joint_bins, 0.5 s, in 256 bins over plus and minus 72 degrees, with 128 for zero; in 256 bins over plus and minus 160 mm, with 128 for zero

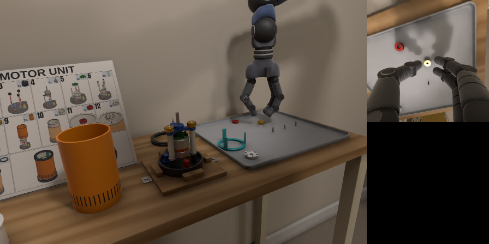R joints 90 68 -121 118 -62 -14 -92, 547 -450 55, 0 0 -100, -66 -76 0, 26, tips 0 -25 176, 15 24 178, -15 24 178. Torso joints 893. Base. Camera 163 308 307, 68 -66 -32, -71 -70 -7

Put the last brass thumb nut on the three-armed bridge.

128 128 128 128 128 128 104 44 128 128 128 128 128 128 128 128 128 128 128 128 128
